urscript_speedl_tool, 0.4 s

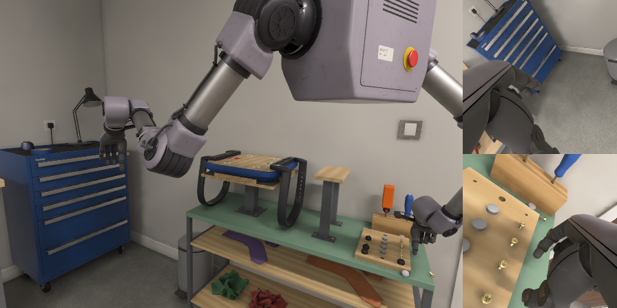R 722 510 898, 0 100 0, 64 0 77, 28, tips 15 17 124, 23 76 126, 5 43 74, -11 40 66, -27 38 60. L -395 197 881, 0 100 0, 51 0 -86, 96, tips 15 12 123, 26 -105 124, 5 -106 125, -16 -106 122, -40 -102 103. Base. Camera 1263, 0 17 99, 100 -2 0

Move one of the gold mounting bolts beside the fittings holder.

speedl(in_tool([0.000, 0.000, 0.000, 0.00, 0.00, 0.00]), a=5) # right
rq_move(164) # right
set_thumb([-0.002, -0.016, 0.004]) # right
set_index([0.001, 0.020, 0.004]) # right
set_middle([0.000, 0.000, 0.000]) # right
set_ring([0.000, 0.000, 0.000]) # right
set_little([0.000, 0.000, 0.000]) # right
speedl(in_tool([0.000, 0.000, 0.000, 0.00, 0.00, 0.00]), a=5) # left
rq_move(0) # left
set_thumb([0.000, 0.000, 0.000]) # left
set_index([0.000, 0.000, 0.000]) # left
set_middle([0.000, 0.000, 0.000]) # left
set_ring([0.000, 0.000, 0.000]) # left
set_little([0.000, 0.000, 0.000]) # left
set_base([0.000, 0.000, 0.000])
